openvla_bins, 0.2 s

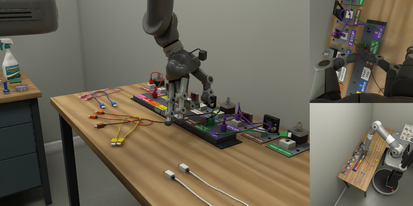R 144 3 926, 47 87 14, -69 46 -56, 19, tips 0 -23 158, 30 124 157, 0 20 160, -30 122 159. Base. Camera 378, -1 -95 -31

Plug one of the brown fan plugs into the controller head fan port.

129 127 122 151 102 132 31 128 128 128 128 128 128 128 128 128 128 129 127 128 128 128
